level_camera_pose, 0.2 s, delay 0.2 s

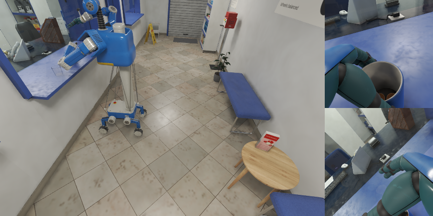R -957 392 1726, -67 35 -66, -59 28 75, 96, tips 15 -12 123, 21 106 124, 4 106 125. L -1045 724 1706, -3 87 49, 100 2 3, 86, tips 15 13 123, 21 -88 125, 4 -88 125. Base. Camera 1665, 3 66 75, 100 -4 0
R261598681433535434441528575096t500500500i500500500m500500500 L239681677497587549600502503086t500500500i500500500m500500500 B500500500

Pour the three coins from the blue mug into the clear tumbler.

L239679676497587549600502503059t501453503i499531495m500516497
